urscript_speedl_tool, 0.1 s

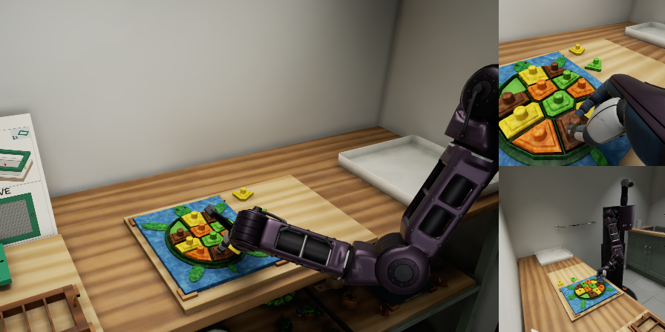R -29 619 844, -51 82 27, 48 0 88, 5, tips 13 26 105, 13 51 106, 6 37 58, -8 35 51, -18 33 46. Base. Camera 679, 2 45 89, 100 -4 0

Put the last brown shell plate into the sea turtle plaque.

speedl(in_tool([0.000, 0.000, 0.000, 0.00, 0.00, 0.00]), a=5)
rq_move(233)
set_thumb([0.001, -0.021, 0.000])
set_index([-0.001, 0.023, 0.001])
set_middle([0.000, 0.000, 0.000])
set_ring([0.000, 0.000, 0.000])
set_little([0.000, 0.000, 0.000])
set_base([0.000, 0.000, 0.00])
